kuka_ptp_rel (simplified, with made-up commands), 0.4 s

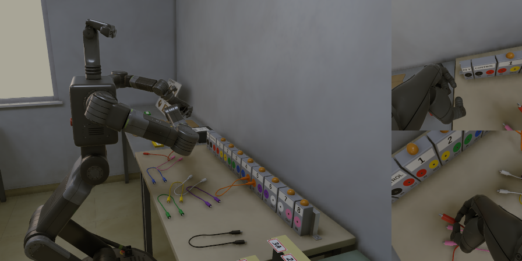R joints 66 9 -81 100 47 -92 159, 421 106 94, 9 66 -74, 43 -70 -57, 0, tips 17 38 106, 19 54 108, 7 45 65, -10 42 58, -22 41 52. L joints 95 70 -97 123 54 -62 89, 469 261 194, 11 -30 -95, -94 -34 0, 12, tips 18 -28 107, 17 -66 107, 6 -43 74, -10 -40 66, -22 -39 60. Torso joints 314. Base. Camera -6 -1337 652, 31 90 -30, 95 -32 1

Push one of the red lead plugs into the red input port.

R: PTP_REL {A1 -5.88, A2 -6.33, A3 6.32, A4 -18.20, A5 -8.07, A6 3.61, A7 11.40}
R: SET_thumb({thumb_x 0.2, thumb_y 3.0, thumb_z -1.8})
R: SET_index({index_x -0.2, index_y -3.2, index_z -1.7})
L: PTP_REL {A1 -0.16, A2 -0.05, A3 -0.09, A4 -0.01, A5 -0.21, A6 0.09, A7 0.14}
L: GRIP(11.8)
SET_torso({t1 1.2})
